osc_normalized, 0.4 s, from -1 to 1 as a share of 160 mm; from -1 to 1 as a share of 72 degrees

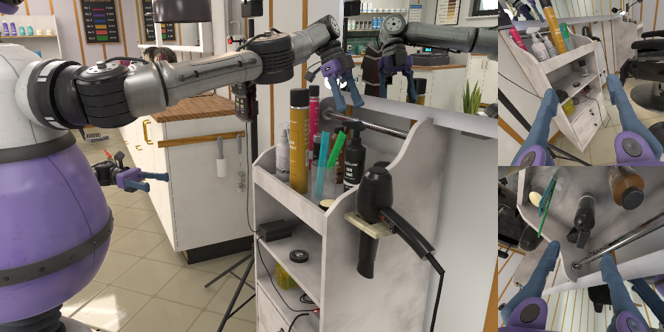R 533 -658 1068, -21 -39 -90, 88 -48 0, 68. L 454 -81 824, -14 -99 0, -99 14 0, 82. Camera -551 -704 1246, 91 28 -31, 29 -96 -3

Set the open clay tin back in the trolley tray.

[0.065, 0.125, 0.379, 0.000, 0.000, 0.000, -0.61, 0.000, 0.000, 0.000, 0.000, 0.000, 0.000, -0.63]
